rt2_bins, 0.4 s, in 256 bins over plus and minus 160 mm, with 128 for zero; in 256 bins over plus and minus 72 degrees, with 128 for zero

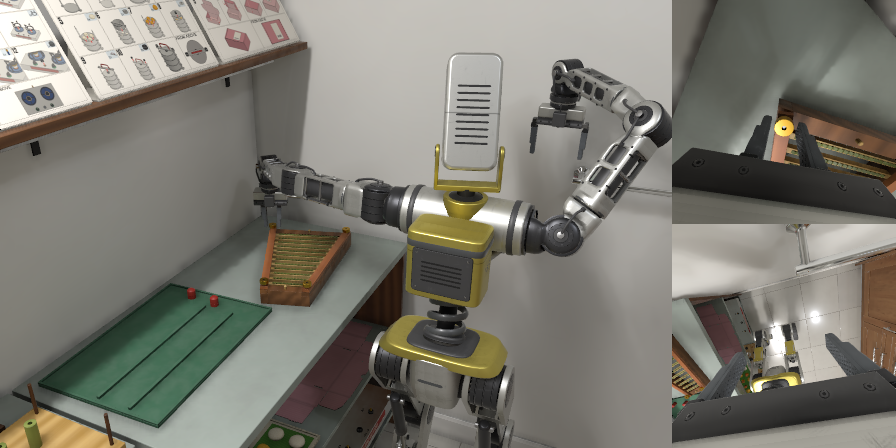R 376 -148 433, 0 0 -100, 0 -100 0, 110. L 325 720 76, 0 0 -100, 40 -92 0, 35. Base. Camera -1292 -326 960, 81 40 -42, 44 -90 -1

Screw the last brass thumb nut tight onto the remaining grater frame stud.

0 128 128 128 128 128 128 0 128 128 128 128 128 129 255 128 128 128
